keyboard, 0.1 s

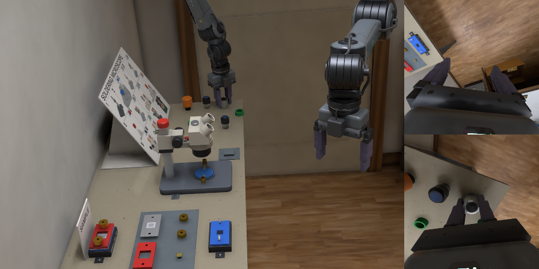R -16 1002 1996, 0 100 0, 89 0 46, 33. L 241 714 1094, 0 100 0, 80 0 -60, 94. Base. Camera 1027, -5 49 87, 100 10 0

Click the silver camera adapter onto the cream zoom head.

R> x33
